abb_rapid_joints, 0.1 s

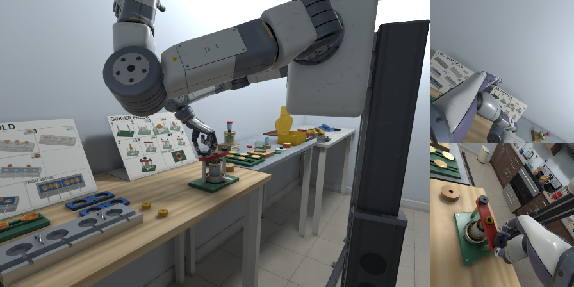R joints 81 11 -105 77 -72 103 34, 452 -67 147, -3 1 -100, -86 -52 2, 21, tips 16 28 124, 24 65 125, 6 64 125, -10 43 56, -22 42 51. L joints 62 35 -14 117 63 -85 96, 552 137 605, 24 -91 -34, -95 -29 9, 96, tips 15 12 123, 21 -106 124, 4 -106 125, -13 -107 122, -28 -104 102. Torso joints 837. Base. Camera 2 779 368, 42 -89 -19, -90 -43 1
T_ROB_R: MoveAbsJ [81.1,11.5,-104.6,76.5,-72.2,103.1,34.4], vmax, fine, tool0;
T_ROB_R: g_MoveTo 21.1;
T_ROB_R: Set_thumb [16.3,28.3,124.0];
T_ROB_R: Set_index [23.9,64.7,125.3];
T_ROB_R: Set_middle [5.9,64.0,125.3];
T_ROB_R: Set_ring [-10.0,42.5,56.0];
T_ROB_R: Set_little [-21.7,41.9,51.3];
T_ROB_L: MoveAbsJ [62.3,35.5,-13.5,117.1,63.3,-84.8,96.5], vmax, fine, tool0;
T_ROB_L: g_MoveTo 96.0;
T_ROB_L: Set_thumb [15.0,12.0,123.1];
T_ROB_L: Set_index [21.1,-105.6,124.2];
T_ROB_L: Set_middle [4.0,-106.2,125.3];
T_ROB_L: Set_ring [-12.6,-106.9,121.5];
T_ROB_L: Set_little [-28.1,-104.4,102.2];
Set_torso [836.7];
Set_base [0.0,0.0,0.0];

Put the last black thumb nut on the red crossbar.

T_ROB_R: MoveAbsJ [78.6,17.8,-100.2,76.3,-64.7,94.4,55.3], vmax, fine, tool0;
T_ROB_R: g_MoveTo 6.1;
T_ROB_R: Set_thumb [17.8,49.9,117.0];
T_ROB_R: Set_index [22.4,53.2,121.5];
T_ROB_R: Set_middle [5.6,51.0,119.6];
T_ROB_R: Set_ring [-10.4,42.1,56.5];
T_ROB_R: Set_little [-21.4,41.9,51.3];
T_ROB_L: MoveAbsJ [62.2,35.5,-13.5,116.9,63.4,-84.8,96.4], vmax, fine, tool0;
